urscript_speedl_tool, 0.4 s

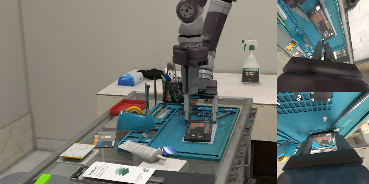R 177 462 1357, -12 80 -59, 98 0 -19, 74. L 135 339 1257, 0 100 0, 60 0 -80, 14. Base. Camera 486, -1 26 96, 100 3 0

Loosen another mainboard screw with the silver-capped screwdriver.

speedl(in_tool([0.000, 0.000, 0.000, 0.00, 0.00, 0.00]), a=5) # right
rq_move(71) # right
speedl(in_tool([-0.020, 0.015, -0.001, -0.02, -0.01, 2.17]), a=5) # left
rq_move(255) # left
set_base([0.000, 0.000, 0.000])
